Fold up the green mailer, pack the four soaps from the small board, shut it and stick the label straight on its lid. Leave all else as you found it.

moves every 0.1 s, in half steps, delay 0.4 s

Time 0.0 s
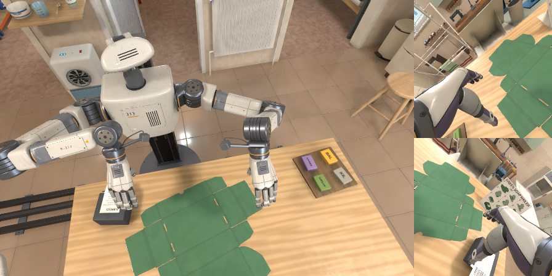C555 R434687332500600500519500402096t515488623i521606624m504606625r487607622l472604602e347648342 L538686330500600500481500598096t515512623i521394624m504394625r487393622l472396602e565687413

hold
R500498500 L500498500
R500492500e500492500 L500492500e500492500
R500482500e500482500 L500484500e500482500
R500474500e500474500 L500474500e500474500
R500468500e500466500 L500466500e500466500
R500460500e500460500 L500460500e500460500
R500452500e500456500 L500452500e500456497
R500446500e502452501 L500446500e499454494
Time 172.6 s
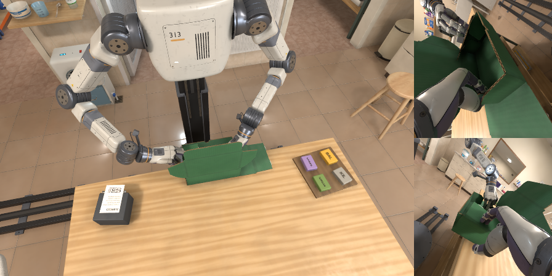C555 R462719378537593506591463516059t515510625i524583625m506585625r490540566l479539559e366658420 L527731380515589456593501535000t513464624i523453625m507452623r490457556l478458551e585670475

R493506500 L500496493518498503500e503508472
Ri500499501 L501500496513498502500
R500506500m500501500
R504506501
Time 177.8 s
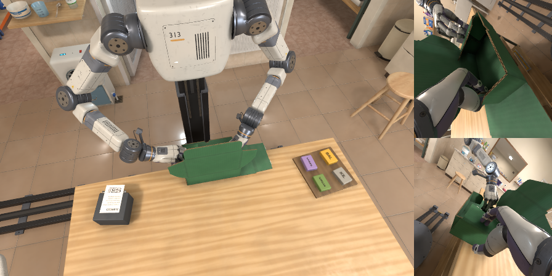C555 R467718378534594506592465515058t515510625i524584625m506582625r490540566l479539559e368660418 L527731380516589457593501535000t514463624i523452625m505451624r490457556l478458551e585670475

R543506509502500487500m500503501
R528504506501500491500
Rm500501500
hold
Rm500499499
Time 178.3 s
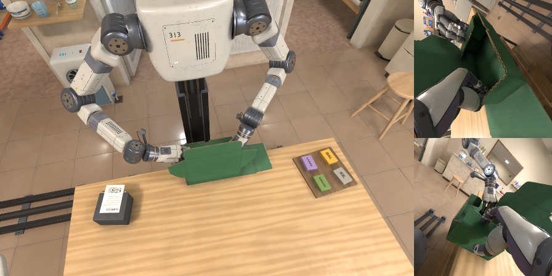C555 R473719380542591507589458515059t515510625i524584625m506585626r490540566l479539559e373665419 L527731380516589457593501536000t514463624i523452625m505451624r490457556l478458551e585670475

Rt500502500
R503506500500500510500
R504512501498500526500m501498500
R504518501494498538500m501497500
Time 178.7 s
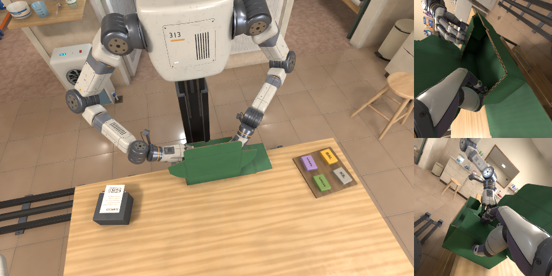C555 R476719380544589507588455515061t515509625i524584625m506586626r490540566l479539559e374666420 L527731380516589457593501536000t514463624i523452625m505451624r490457556l478458551e585670475

R504522501492500541500t500502500
R504526501494500538500t500501500m500497500
R503528500495500534500t500500499m500497500
R498530499496500529500t500499500
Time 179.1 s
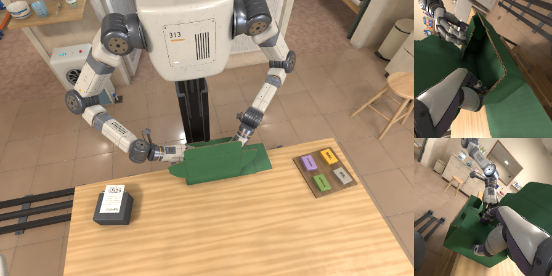C555 R476720380534594506593466515060t515510625i524584625m506586625r490540566l479539559e374665416 L527731380516589457593501536000t514463624i523452625m505451624r490457556l478458551e585670475

R494532498496500526500 Lt506467484i495517492m499517489
R490534497498500523500
R485536497i500499500
R481536496m499499504
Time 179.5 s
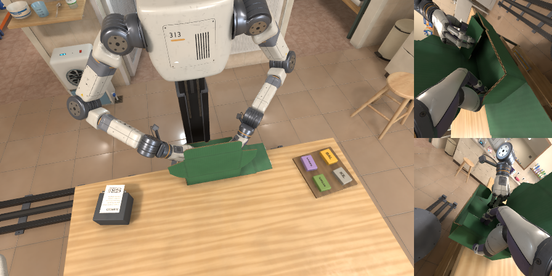C555 R476724380511599502598489516058t515511624i524584625m507584624r490540566l479539559e378668412 L527731380516589457593501536000t514463624i523452625m505451624r490457556l478458551e585670475

R476536495m499499505
R476534495m499499506
R476534495i500497500
R476534495i500496500m498497506
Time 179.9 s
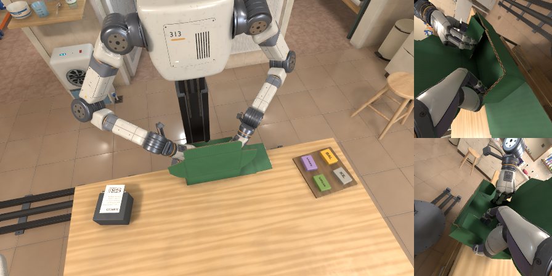C555 R477725380504600500599496516059t515510625i524585625m507583622r490540566l479539559e380669411 L527731380515589457593501536000t513464624i523453625m506451624r490457556l478458551e585670475

R476532495i500495500m498495506
R476530495
R476528495i500493500m499491504
R478526496m499488503
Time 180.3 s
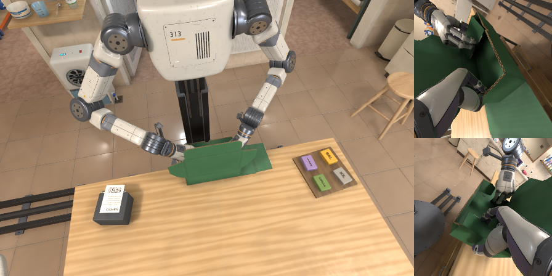C555 R476724380505600500599495516062t515510625i524586625m507587623r490540566l479539559e378668411 L527731380515589457593501536000t513464624i523453625m506451624r490457556l478458551e585670475

R479526495i499491501m499485502
R481526496m499483500
R481526496i499490500m499481499
Rm499479498
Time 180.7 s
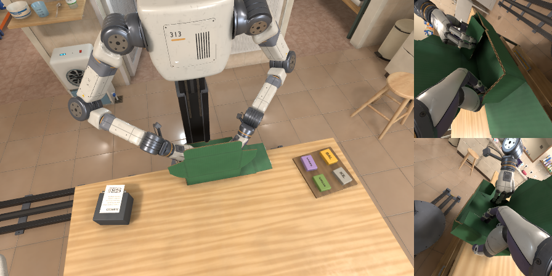C555 R474724380505600500599495516065t515510625i524587625m506592627r490540566l479539559e377667411 L527731380515589457593501536000t513464624i523453625m506451624r490457556l478458551e585671475

Ri499489499m499478497
R485522497m500481497 Lt508466484i495514493m498518488
R487520498m500484496
Ri500494500
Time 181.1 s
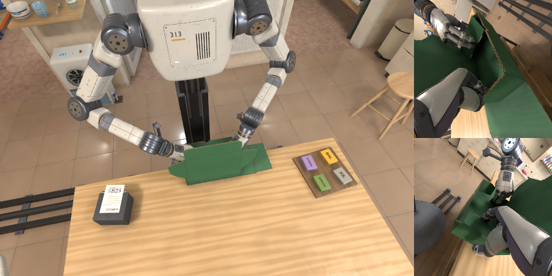C555 R474724380504600500599496516064t515510625i524586626m506592628r490540566l479539559e377667411 L527731380515589457593501536000t513464624i523453625m506451624r490457556l478458551e585671475

hold
Rm501486496
R484518498i500496501m501486495
R494510498
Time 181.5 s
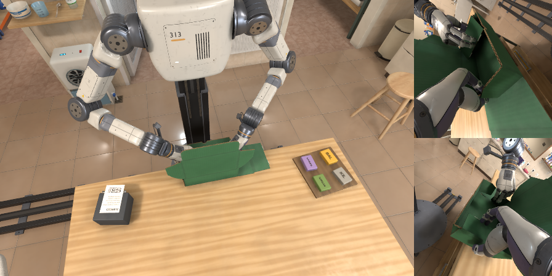C555 R474724380503600500599497516057t515510625i523581625m505583627r490540566l479539559e378668411 L527731380515589457594501535000t513464624i523454624m506450624r490457556l478458551e585670475

R503500500499498504500i500497501
R501490498503496482500t500501500 Lt509466483i495513494m497520487
R492484497507496460500t500503500i500499501m500489496
R486482495507498453500t500505500i500501501
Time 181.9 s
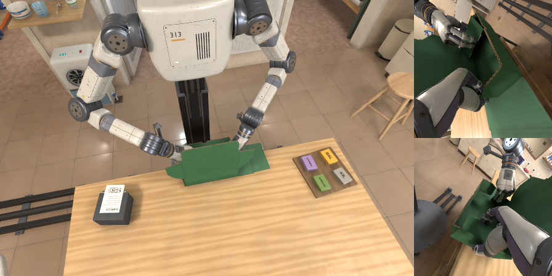C555 R474724380502600501599498516057t515510625i524581625m506583626r490540566l479539559e378668410 L527731380515589457594501535000t513464624i523454624m507450624r490457556l478458551e585670475

R486484495505500456500t499507500i500501500m501490496
R486486495505500459500t499509500i500501500
R489486495506500462500t499506500i500497499m501492497
R495490496503500475500t499510500i500495499m500495499r500500499l500500499
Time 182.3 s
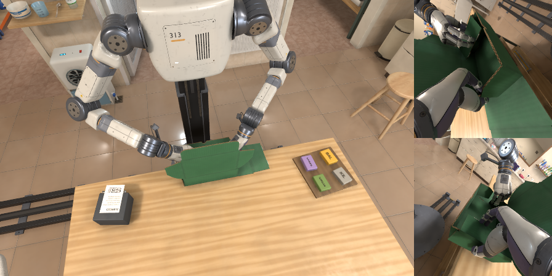C555 R474722380518598505597481518061t516505624i524580626m506582625r490540566l479539559e373664412 L527731380515589457594501535000t513464624i524454624m507450624r490457556l478458551e585670475

Rt500515500i500494499r500500497l500500498
Rt500519500i499493499m500495500l501500497
R501502498t500506500i500499500m500500501r500500497
Rt500506500i500496500m500497500r500500497l501501498
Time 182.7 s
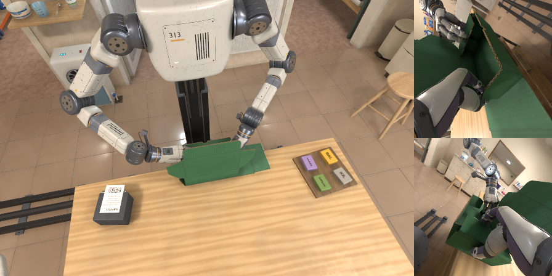C555 R472719379543590509588456516064t516501624i524580626m507581624r490540566l479539559e371663417 L527731380515589457594501535000t514464624i524454624m506451623r490457556l478458551e585670475

Rt499503500m500497500r500500497l500500498
Rt499503500r500501498l500501498
Rt499502500i500499500m500499500
Rr499501500l500500501 Lt509465483m498518488
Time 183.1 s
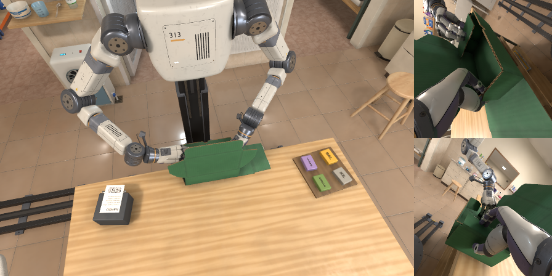C555 R473719379545589509587454516049t516512624i523576625m506577625r490540562l479539556e371663417 L527731380516589457593501536000t514464624i524454624m506451623r490457556l478458551e585670475

R498502499500502497500t500507500i500497500m500498500r499500502
R495502496501502491500
R488504496505502484500t500508499i500496500m500497500l500500501
R485504497504500478500t500508499i500495500m500496500r500500501
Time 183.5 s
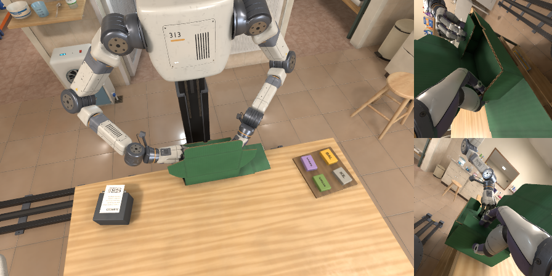C555 R473719379545589509587454516048t516511625i524573625m506575625r490541560l479540554e371663417 L527731380516589457593501536000t514464624i524454624m506451623r490457556l478458551e585670475

R482504497502500477500t500507499i500495499
R481502496503500475500t500506499i499495499m500496499
R481504496505500476500t500506500i499496500m500497500
R484506495505500479500t500505500i500497500m500497500
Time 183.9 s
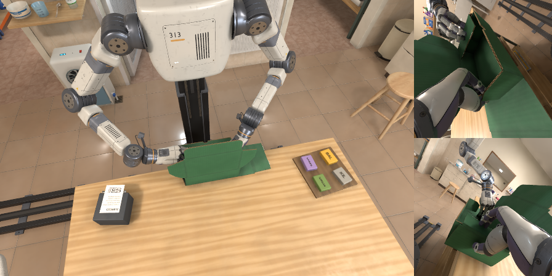C555 R471719379552585510584447514041t516515624i524571625m506572625r490541562l478540556e372664421 L527731380515589457593501535000t514464624i524454624m506451623r490457556l478458551e585670475

R487506498503500482500t500505500i500496500m500497500
R490506497501500488500t500505499i500495499m500496499
R494504498m500496499r500500499
R498502499501500498500t500504499i500496499r500500498l501500499
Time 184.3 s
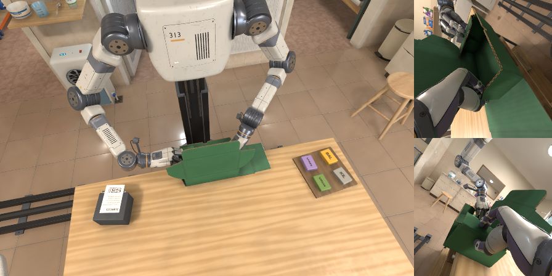C555 R468719378566574512573433513030t516522624i523566625m506568624r490541562l478540556e375667424 L527731380515589457594501535000t514464624i524454624m506451623r490457556l478458551e585670475

Rm500497500l501501498
Rt500501500m500498500r500501498 Lt510464482i495512494
Ri500498500m500499500
Rt500499500i500499500
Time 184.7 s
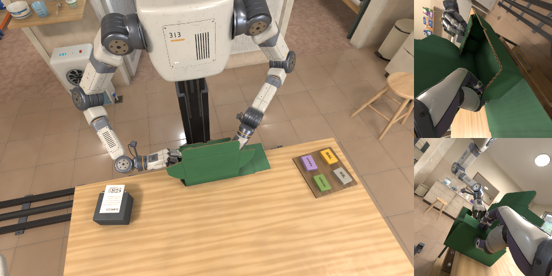C555 R466719378571569512568428512024t516525623i524564625m506565624r490541562l478540556e376668425 L527731380516589457594501535000t514464624i524454624m506451623r490457556l478458551e585670475

Rm500500501r500500501l500499501
R500504500t500498500i499500500r500499502l500499502
R498510499m500501500r500499503
R496512499t500501501i500503501m500504500r500499505l500499504
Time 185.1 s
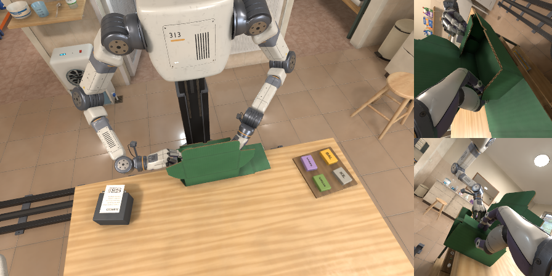C555 R466719378571569513568428512024t516525624i524563625m507564625r490542560l479541554e376668425 L527731380516589457594501535000t514464624i524454624m506451624r490457556l478458551e585671475

R492510497t500500501i501508500m500507500l501499503
R490510497i501508500r500500502l500500502
R487510498i500506499m499504500r500500501l500500501
R487508498
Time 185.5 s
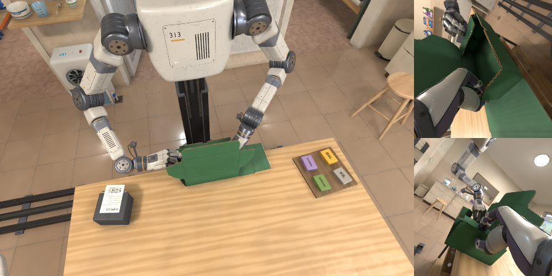C555 R465720378571569513568427512028t515523624i523565626m507567625r490540563l478539557e376669425 L527731380515589457594501535000t514464624i524454624m506451624r490457556l478458551e585671475

R487506498m500498500
R485506497i500498500m500496499
R485508497i500497500m500494499
R490508497i500496501m500493499
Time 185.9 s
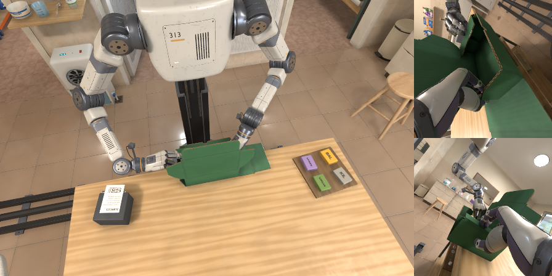C555 R463722377572569513568427512037t515523625i524575625m506576626r490540566l478539559e376669425 L527731380515589457594501535000t514464624i524453624m506451624r490457556l478458551e585671475

R494506498i500495500m500491498
Rm500490498
Ri499494499m500489497
Ri499494499m500488497
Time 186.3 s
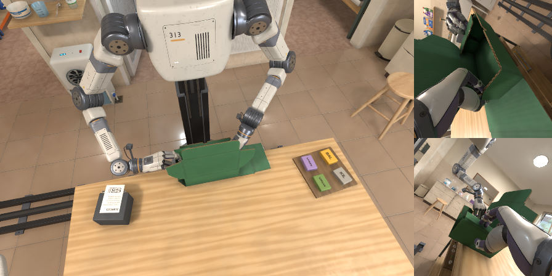C555 R460722377572568513567427512038t515523625i524575626m506577626r490540566l478539560e376668425 L527731380515589457594501535000t514464624i524453624m506451624r490457556l478458551e585670475

R500506500498498506500i499493499m500487497
R500502500497498518500m499487497
R500500500496498529500i499494499m499487497
R500500500496500536500i499494499m500486497
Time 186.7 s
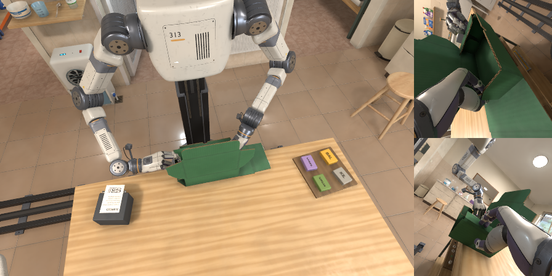C555 R460722377572568513567427512036t515523625i524573626m507575626r490540566l478539560e376668425 L527731380515589457594501535000t514464624i524453624m506451624r490457556l478458551e585671474

R498502499494500538500m500486497
R498504499494500535500e466464475
R497506500495500534500m500486497 Lt511465482m498519487
R497508500496502532500m500485497
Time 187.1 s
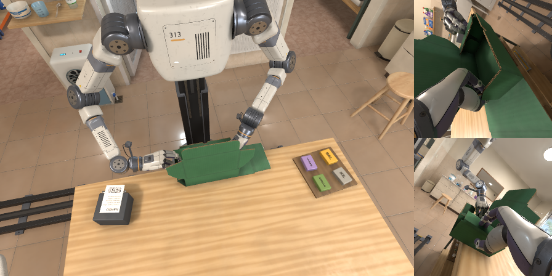C555 R460720377561579511577438515034t515523625i523571625m506573626r490540566l478539560e371664424 L527731380515589457594501535000t514464624i524453625m506451624r490457556l478458551e585671474

R497512500496502526500m500485496
R496514499497500518500i500495500m499485496
Ri500496500m499485496 L503510500
hold
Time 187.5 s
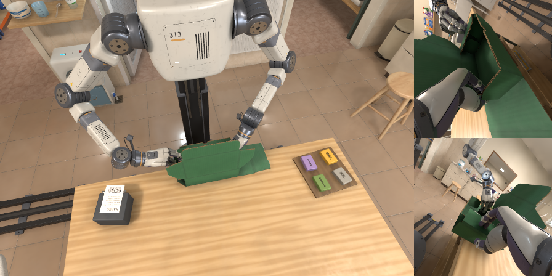C555 R460719377543590508588456516033t515523625i523570625m507573626r490540566l478539560e366657419 L527731380515589457594501535000t514464624i524453625m506451624r490457556l478458551e585671474

hold
R491510499t500498500i500498500m500495499
R487500498t500495500i500502500m500499500
R485492497i500504500m500504501
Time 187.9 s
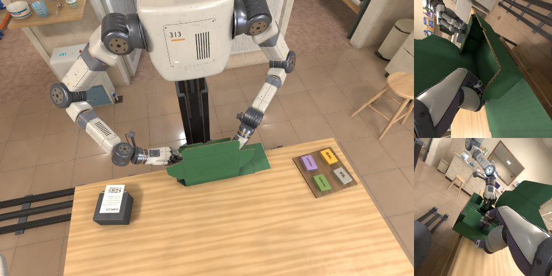C555 R460718377538592507591461517029t515523625i524570626m506565623r490540566l478539560e365656417 L527731380515589457594501535000t514464624i524453625m506451624r490457556l478458551e585671474

R490482497500498503500m500510502
R492482497i500504500m500510502
R494488498i500503500m500507501
R500496500
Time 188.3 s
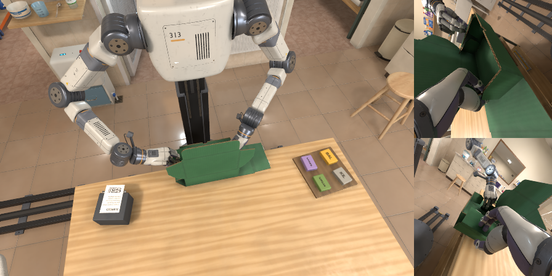C555 R458718376537593507591463517033t515520625i524571625m506564623r490540566l478539560e363654417 L527731380515589457594501535000t514464624i524453625m506451623r490457556l478458551e585671475

R507502500m500502500
R514508501
R520512503
R525514503
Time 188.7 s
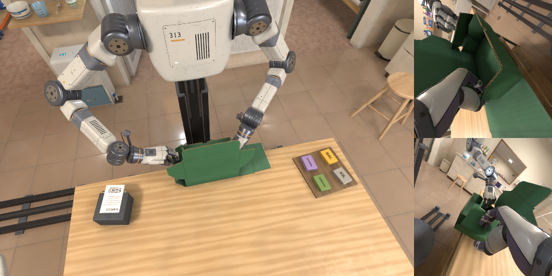C555 R456715376536593507591463518041t515519625i523574625m506574625r490540566l478539560e362652416 L527731380515589457594501535000t514464624i524453625m506451623r490457556l478458551e585671475

R523514502
R516514502499500502500
R509514501499502504500
R503514500498502506500
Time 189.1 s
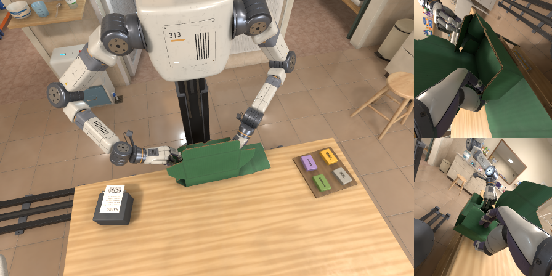C555 R460717377536593507591463518042t515518625i523575625m506575625r490540566l478539560e364655416 L527731380516589457594501535000t515464624i524453625m506451623r490457556l478458551e585671475

R500516500500500507500
R498516499m500497501 Lm498520486
Ri500497500
Rm500495501
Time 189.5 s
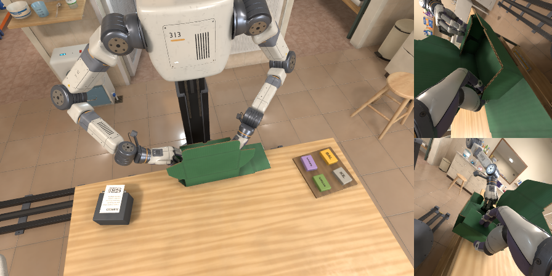C555 R463718377535593506592464517044t515518625i524577626m506577625r490540566l478539560e365657416 L527731380516589457594501535000t514464624i524453625m506451624r490457556l478458551e585671475

Ri500496499
Ri500495499m500494501
R497514500499500512500m499493501
R497510498497498525500i500496500
R495508496495498534500i500496500m499493501
R492510497496500536500
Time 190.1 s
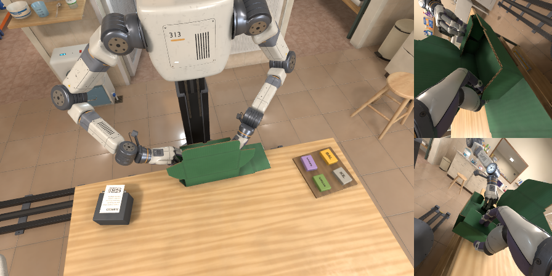C555 R463719377535594506592465518044t515518625i524577625m507578625r490540566l478539560e366657416 L527731380515589457594501535000t514464624i524453625m506451623r490457556l478458551e585671474

R488514496495500534500m500494501
R486514495495500531500
R485510494498500523500i500501500m500497501
R479514495500502517500
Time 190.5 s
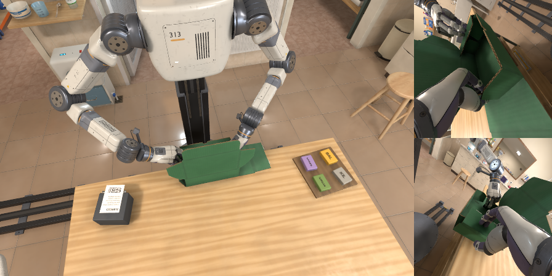C555 R463717377522597504596478519041t515518625i524574625m506576625r490540566l478539560e365655411 L527731380515589457594501535000t514464624i524453625m506451624r490457556l478458551e585671474

R478516493i500502500m499497501
R478516493500500507500
R482516494i500504501m499499501
R486514495m500501501
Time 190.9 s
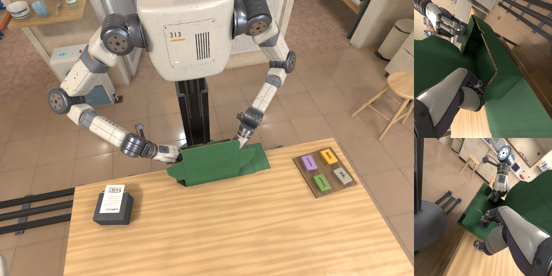C555 R460717376506600501598493520040t515518625i524573625m507574625r490540566l478539560e366655409 L527731380515589457594501535000t514464624i524453625m506451624r490457556l478458551e585671474

R490512497i500506501m500503501
Rm500503501
R497510498i499506501m500504501
hold
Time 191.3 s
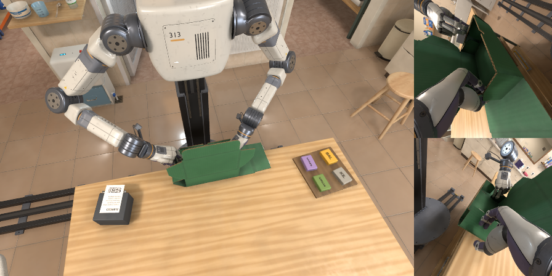C555 R457718376504600501598496520038t515518625i524572625m506570625r490540566l478539560e364654409 L527731380516589457594501535000t514464624i524453625m506451623r490457556l478458551e585671474

Ri500506502m501504501
Ri500506501m501505500
R507512498501500498500
R513514499501500491500i500507501
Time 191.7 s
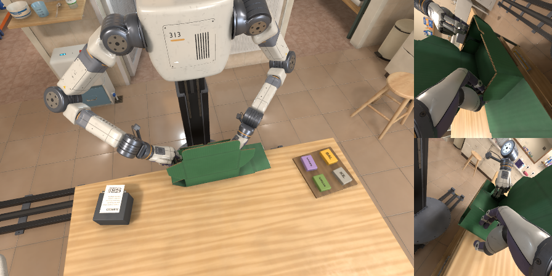C555 R456719375504600501598496520040t515518625i524574625m506573626r490540566l478539560e364653409 L527731380516589457594501535000t514464624i524453625m506451623r490457556l478458551e585671474

R516514499502500487500m500504501
R516514502502500487500i500509501
R516512502504502488500i500511501
R518512503504502488500i500512501 Lt509465482i494515493m498518487
R518510503503500490500i501512501
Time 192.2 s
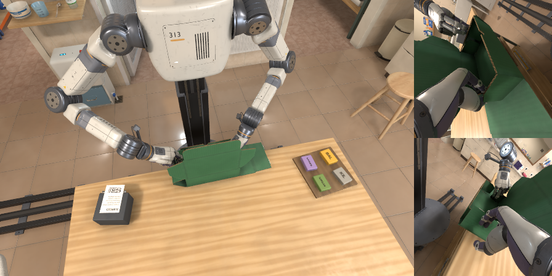C555 R457719375509600502598491520039t515519625i523571625m506574625r490540566l478539560e364654410 L527731380516589457594501535000t515464624i524453625m506451623r490457556l478458551e585671474

R518510503500500493500i501512501
R518510503501500496500m500504501
R515510503501500496500
R512510504i501511502
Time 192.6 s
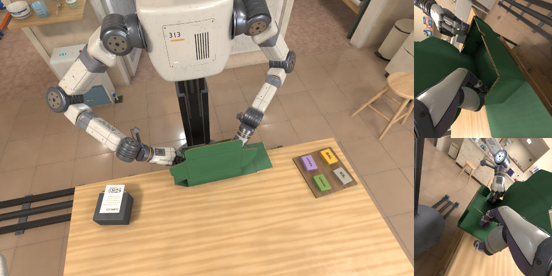C555 R460719376519598504596481519040t515519625i523573625m506575625r490540566l478539560e365655411 L527731380516589457593501536000t516464624i524452625m506452623r490457556l478458551e585671475

Rm501504502
Ri501510501
hold
Rm500502501
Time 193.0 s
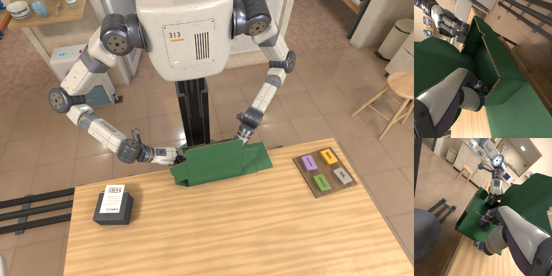C555 R463719376524597505595476519041t515518625i523575625m506575625r490540566l478539560e366656411 L527731380516589457593501536000t516464624i524452625m506452623r490457556l478458551e585671475

R500514503i501506500m500502501
R499516502m500501501
Ri501504500
R496518502i500503500
